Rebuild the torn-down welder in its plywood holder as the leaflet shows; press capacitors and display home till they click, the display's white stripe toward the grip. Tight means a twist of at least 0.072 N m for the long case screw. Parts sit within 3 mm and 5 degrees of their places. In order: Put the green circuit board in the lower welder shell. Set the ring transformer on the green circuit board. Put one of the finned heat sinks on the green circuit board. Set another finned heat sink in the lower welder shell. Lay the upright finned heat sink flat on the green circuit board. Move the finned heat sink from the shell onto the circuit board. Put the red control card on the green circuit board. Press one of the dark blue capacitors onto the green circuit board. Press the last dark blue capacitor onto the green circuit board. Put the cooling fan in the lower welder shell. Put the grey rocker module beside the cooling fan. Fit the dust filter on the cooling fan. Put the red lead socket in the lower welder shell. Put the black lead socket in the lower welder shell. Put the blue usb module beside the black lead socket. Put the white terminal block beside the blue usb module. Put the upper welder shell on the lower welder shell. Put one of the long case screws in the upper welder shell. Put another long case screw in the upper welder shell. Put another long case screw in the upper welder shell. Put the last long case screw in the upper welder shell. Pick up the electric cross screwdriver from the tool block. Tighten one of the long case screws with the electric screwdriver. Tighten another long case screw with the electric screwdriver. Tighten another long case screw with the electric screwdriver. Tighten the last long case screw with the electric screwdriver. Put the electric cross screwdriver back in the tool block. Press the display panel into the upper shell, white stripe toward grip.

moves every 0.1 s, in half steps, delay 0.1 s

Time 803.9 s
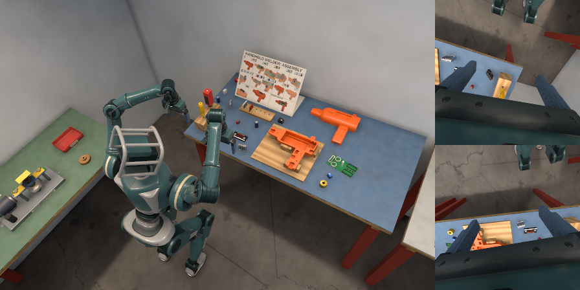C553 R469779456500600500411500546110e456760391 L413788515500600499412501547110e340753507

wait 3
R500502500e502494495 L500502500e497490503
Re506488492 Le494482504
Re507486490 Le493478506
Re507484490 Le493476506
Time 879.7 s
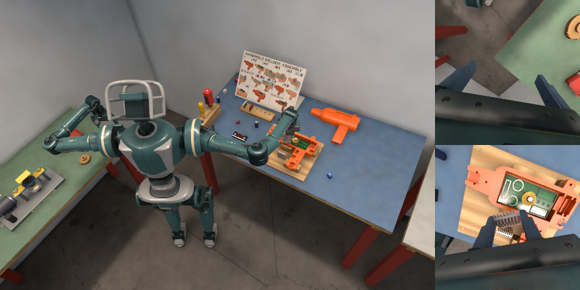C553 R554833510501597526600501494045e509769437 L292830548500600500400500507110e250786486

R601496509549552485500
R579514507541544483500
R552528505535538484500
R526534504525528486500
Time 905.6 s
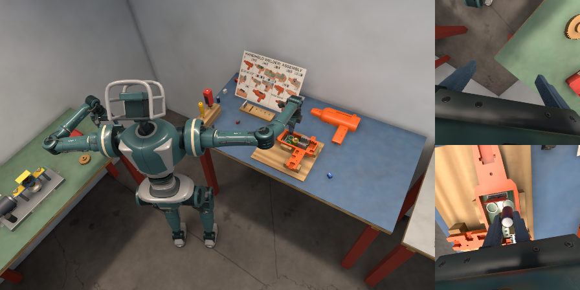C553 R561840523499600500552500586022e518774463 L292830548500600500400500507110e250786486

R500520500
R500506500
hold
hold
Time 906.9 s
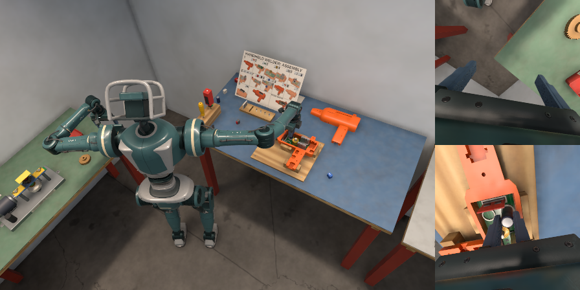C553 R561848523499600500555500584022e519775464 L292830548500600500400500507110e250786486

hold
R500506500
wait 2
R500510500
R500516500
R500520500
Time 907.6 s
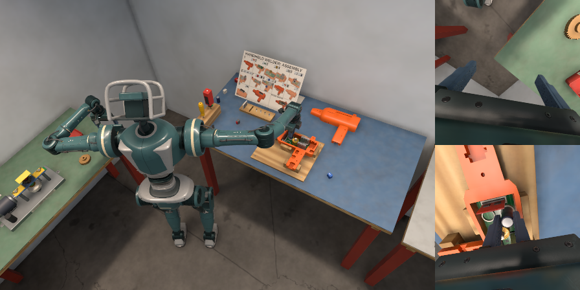C553 R561849523499600501555500584022e519775464 L292831548500600500400500507110e250786486

R500522500
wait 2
R498512500
R498504500498500502515
R498502500
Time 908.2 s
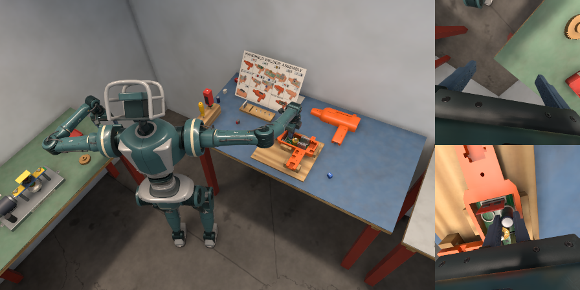C553 R561850523500600501555499583022e519775464 L292831548500600500400500507110e250786486

hold
hold
R502498500
R502488500
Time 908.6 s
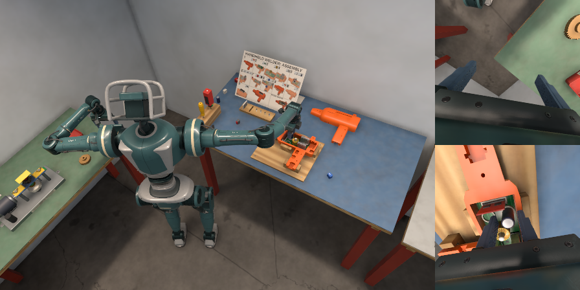C553 R561850523499600500555501583037e519775465 L292830548500600500400500507110e250786486

R498474502
R489458509500498500500
R477452520500494500511
R455464541500486500500
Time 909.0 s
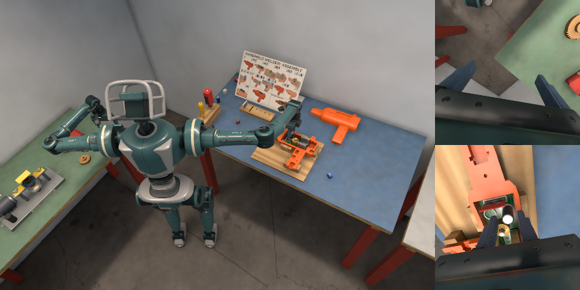C553 R560844524499600500555500584037e518774464 L292830548500600500400500507110e250786486

R434478558500480500500
R424492567500478500500
R424498569500478500500
R420502571500476500500
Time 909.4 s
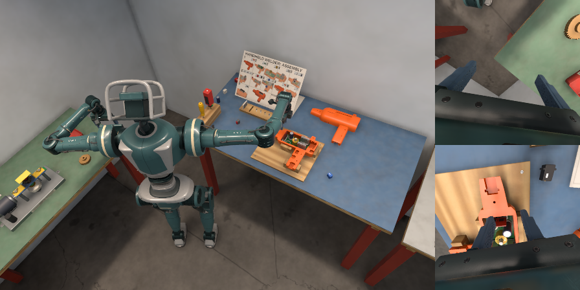C553 R548839534499600500543500590048e519775466 L292830548500600500400500507110e250786486

R420502569500478500500
R420502569500478502500
R420502569500476502500
R420502569500476500500
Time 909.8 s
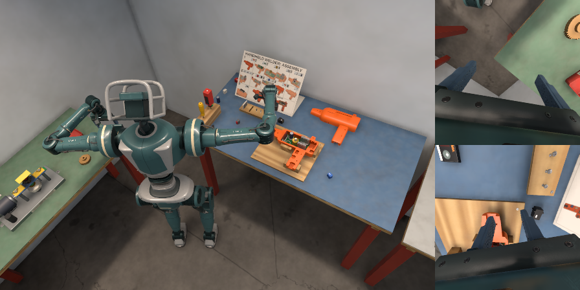C553 R531839550499600500527500596048e520781476 L292830548500600500400500507110e250786486

R420500569502476500500
R422500569502478500500e488526569
R422502569500478500500e485518571
R419502571500476500500e479520576
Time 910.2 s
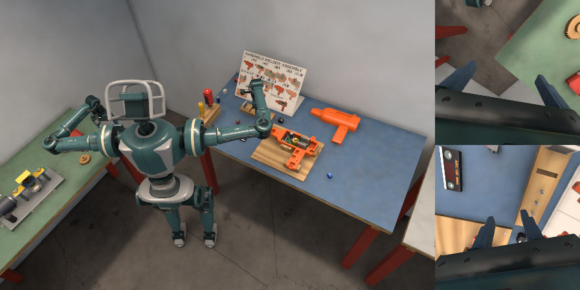C553 R514839564500600500510500599048e518787489 L292830548500600500400500507110e250786486

R420502567500476500500
R420502567500478502500
R422500569500478500500
R422500569500476500500
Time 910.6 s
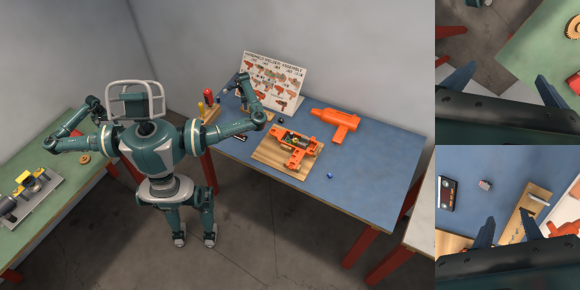C553 R499839577500600500495500600048e512792506 L292830548500600500400500507110e250786486

R420502569500476500500
R420502567502478500500
R422500567502478500500
R420500569500476500500
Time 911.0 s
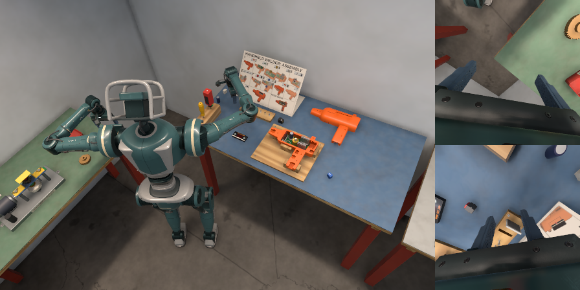C553 R482839592499600499478500597048e502794523 L292830548500600500400500507110e250786486

R420502569500476500500
R420508567500476500500
R426514563502478500500
R445528548502480500500
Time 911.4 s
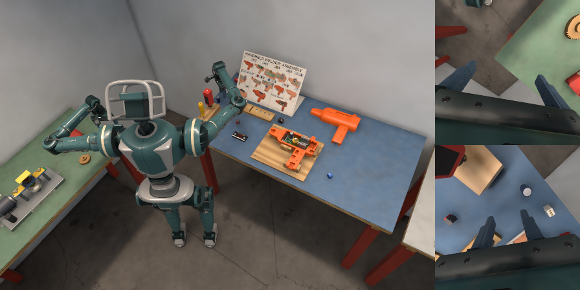C553 R463840609499600499459501591048e486794538 L292830548500600500400500507110e250786486

R466542530502484500500
R485542515502488500500
R494534504500492500500
R500518500
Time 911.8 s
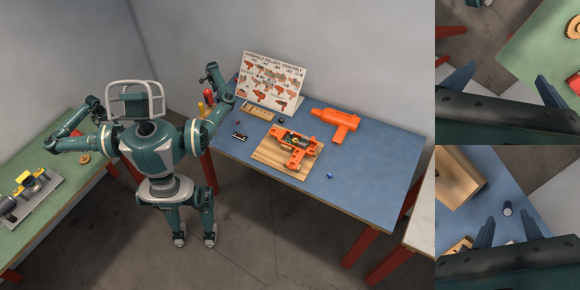C553 R454846616500600500449500586048e475795544 L292830548500600500400500507110e250786486

hold
hold
hold
hold
R504514500
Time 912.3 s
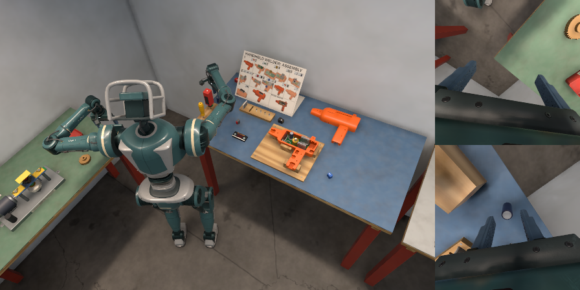C553 R454849616500600500447500585048e475796544 L292830548500600500400500507110e250786486

R506526500
R504530500
R500524500
R500522500
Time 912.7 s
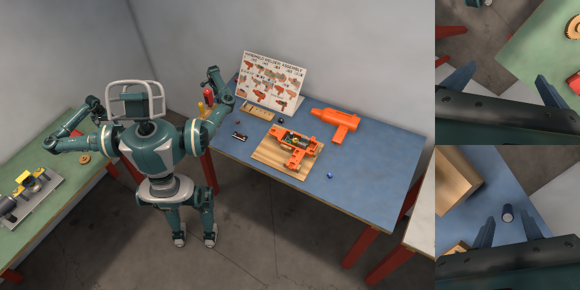C553 R455854616500600500447500585048e474798544 L292830548500600500400500507110e250786486

R500518500
R500512500
hold
hold
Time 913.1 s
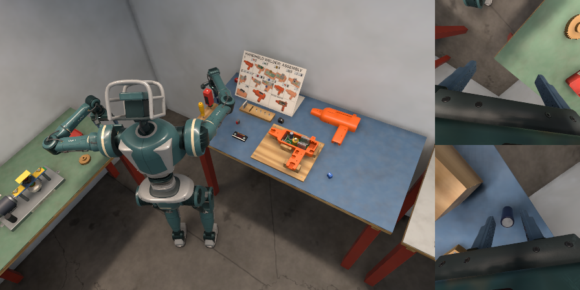C553 R455857616500600500447500585048e474799544 L292830548500600500400500507110e250786486

R500500500500500500460
R500500500500500500460
R500500500500500500460
R500498500500500500463
hold
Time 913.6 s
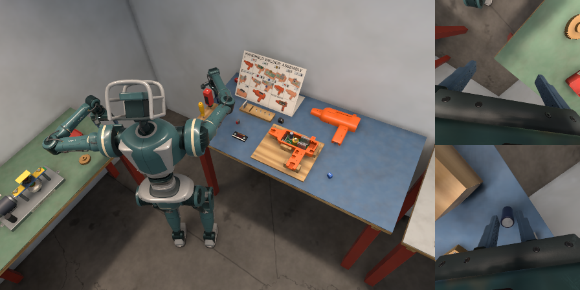C553 R455857616500600500447500585033e474799544 L292830548500600500400500507110e250786486

hold
hold
hold
R500488500
R500472500
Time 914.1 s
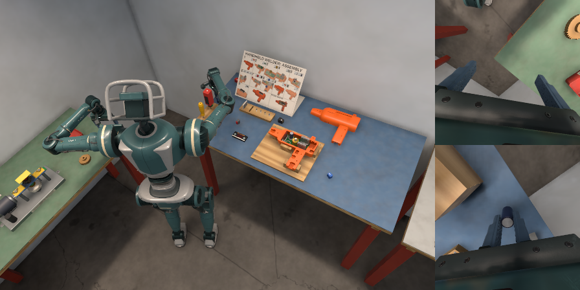C553 R455857616500600500447500585022e474799544 L292830548500600500400500507110e250786486

R502446500500506500500
R508428493500514500500
R524430474500518502500
R545446455500518502500
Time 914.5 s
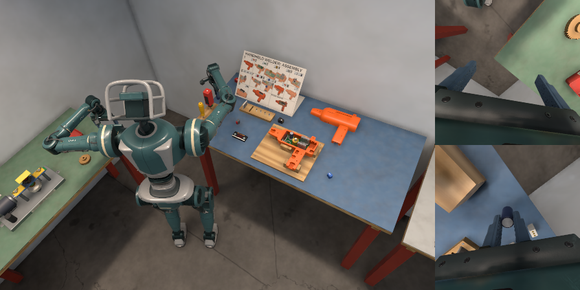C553 R455849616500600500450500586022e476795544 L292830548500600500400500507110e250786486

R562464438500520500500
R570478429500520500500
R575488425498522500500
R575492425498522500500
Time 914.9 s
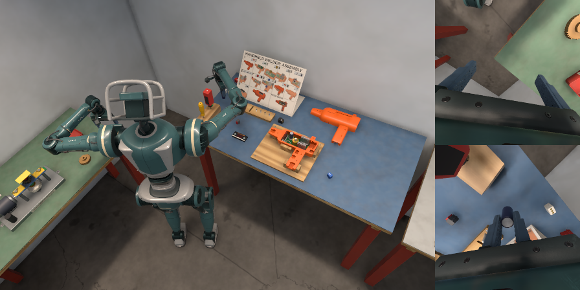C553 R467838604500600501464499593022e493793533 L292831548500600500400500507110e250786486

R575494425498520500500
R573492425500520502500
R575492423500522500500
R573492425498522500500
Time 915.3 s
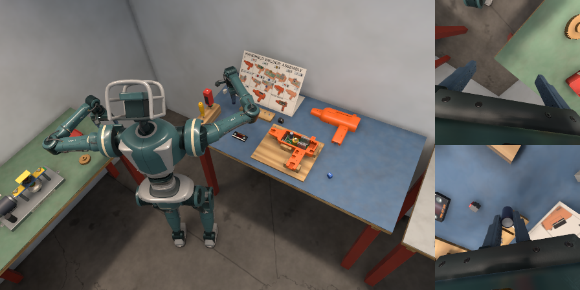C553 R483837587499600501479499598022e507793516 L292831548500600500400500507110e250786486

R571492427498520500500
R573492425500520500500
R573492425500520500500
R575492425498522500500
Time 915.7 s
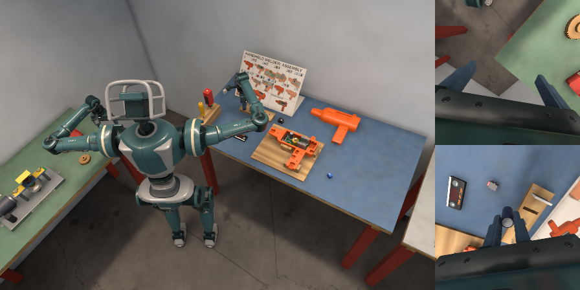C553 R499835571499600501494499600022e516789498 L292831548500600500400500507110e250786486

R573490427498522500500
R573492425500520500500
R573492425500520500500
R575492423500520500500
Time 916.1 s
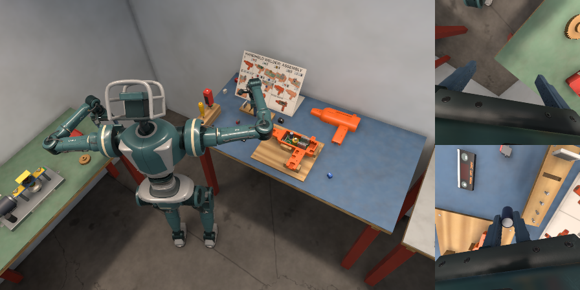C553 R515833555499600501510499599022e519782480 L292831548500600500400500507110e250786486

R573490425500520500500
R575490425498522500500
R573492425498522500500
R573494425500520500500
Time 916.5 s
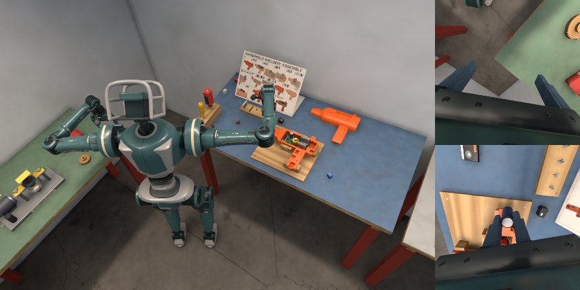C553 R531831539499600501526500597022e519775465 L292830548500600500400500507110e250786486

R573494423500520500500
R571496425500522500500e487488457
R566510432500520498500e490490469
R558528440498518498500e493496478
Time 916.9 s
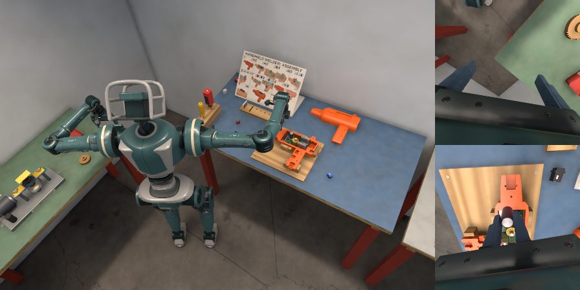C553 R546831523498600501541500591022e516770455 L292831548500600500400500507110e250786486

R538550461498516500500e498500494
R519564483500516500500
R506558496500512500500
R500536500500508498500
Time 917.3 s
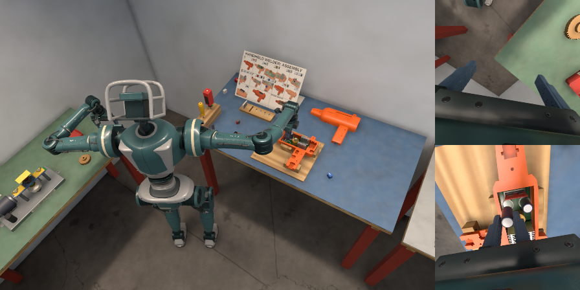C553 R555840514498600501552500585022e515770453 L292830548500600500400500507110e250786486

R498518500
R500506500500500500500
R500500500
hold
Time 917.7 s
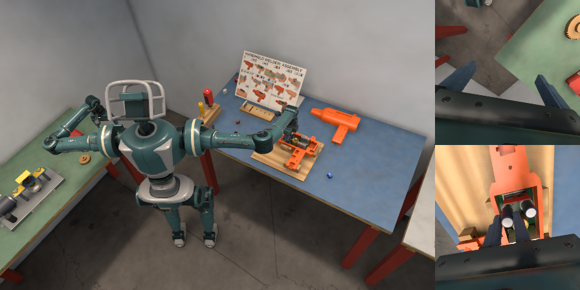C553 R555846514499600501555500583022e516770454 L292830548500600500400500507110e250786486

hold
hold
R500502500
R498506502
R498510502
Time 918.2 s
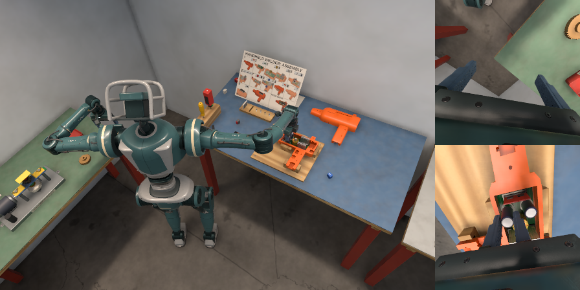C553 R555846514499600501555500583022e516770454 L292830548500600500400500507110e250786486

R500510500
R500510500
R500512500
R500512500
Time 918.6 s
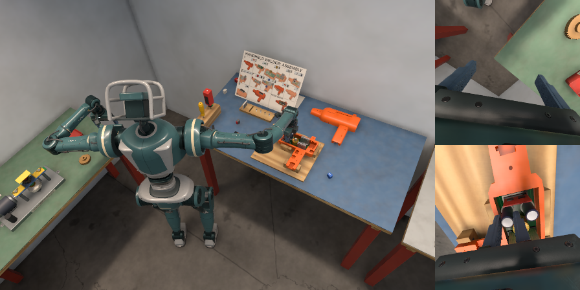C553 R555848514499600501555500583022e516770454 L292830548500600500400500507110e250786486

R500512500
hold
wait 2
R498510500
R498514500
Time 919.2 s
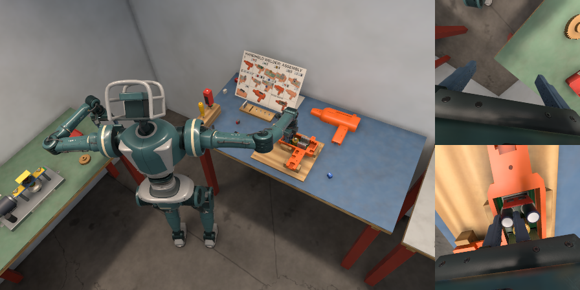C553 R555849514499600501555500583022e516771455 L292831548500600500400500507110e250786486

R498518500
R500522500
hold
hold
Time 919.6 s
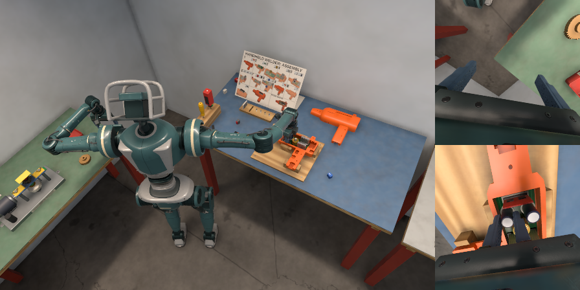C553 R555850514500600501555499583022e516771455 L292831548500600500400500507110e250786486

R498512500
R498504500500500500516
R498502500
R500500500500500500500
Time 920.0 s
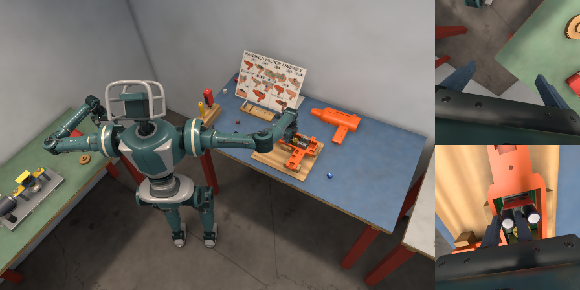C553 R555850514499600501555500583031e516771455 L292831548500600500400500507110e250786486

hold
R500496500
R500486500
R500470500
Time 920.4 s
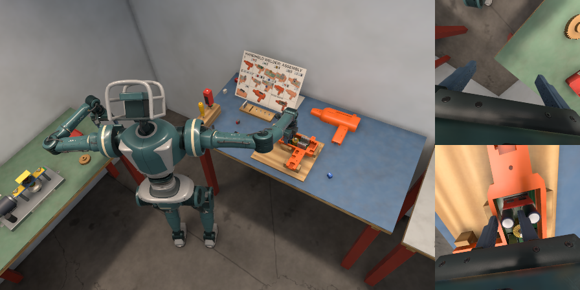C553 R555850514499600501555500583038e516771455 L292830548500600500400500507110e250786486

R494448502500496500500
R484434505500494500537
R459446515500490500500e493494480
R429464525500484500500e495498484
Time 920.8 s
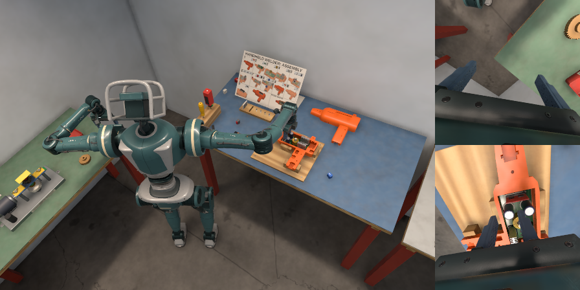C553 R552838515499600501553499585042e515769452 L292830548500600500400500507110e250786486

R410486532500482500500
R402502534498482500500
R400508535498480502500
R398510535500480502500
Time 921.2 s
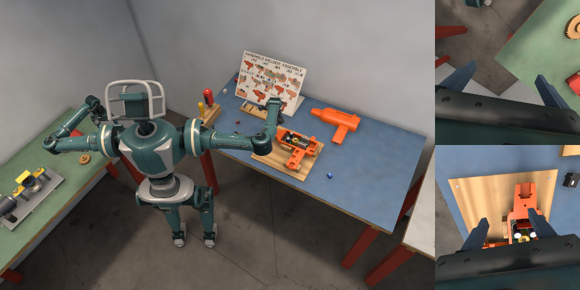C553 R535836521500600500542500591073e514768450 L292830548500600500400500507110e250786486

R396512535500480502500
R398510535500480500500
R398510535500480500500
R400510533500482502500
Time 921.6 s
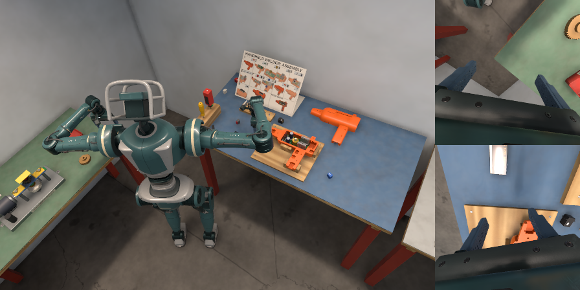C553 R511838529500600500526500596075e516769455 L292830548500600500400500507110e250786486

R396510535500482502500
R398510535500480500500
R400510535500480500500
R398510533500482502500
